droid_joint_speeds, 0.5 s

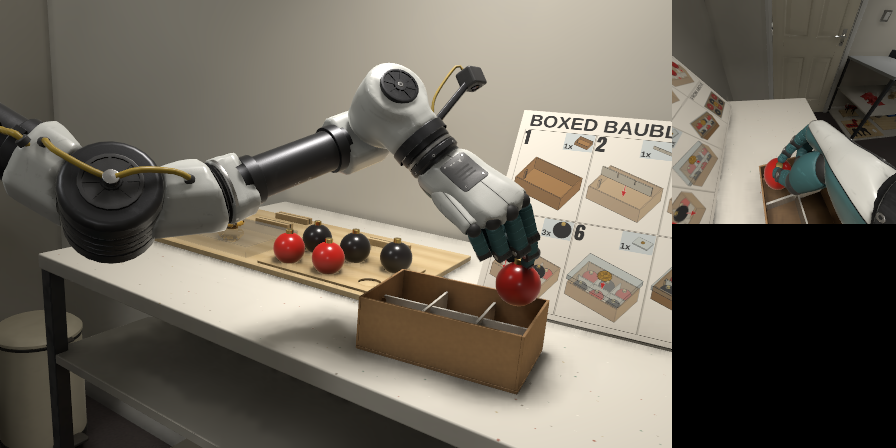R joints 38 50 66 0 -81 105, 484 -740 121, 49 -24 -84, -44 -90 0, 1, tips 16 36 125, 16 58 126, 7 44 68, -10 42 60, -21 41 54. Torso joints 289. Base. Camera -175 -967 315, 78 57 -25, 60 -80 5

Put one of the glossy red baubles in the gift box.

[-0.12, -0.06, -0.09, -0.04, 0.16, 0.11, 1.00, 0.000, 0.000, 0.000, 0.000, 0.000, 0.000, 0.000, 0.000, 0.000, 0.000, 0.000, 0.000, 0.000, 0.000, 0.000, 0.000, 0.000, 0.000, 0.000]
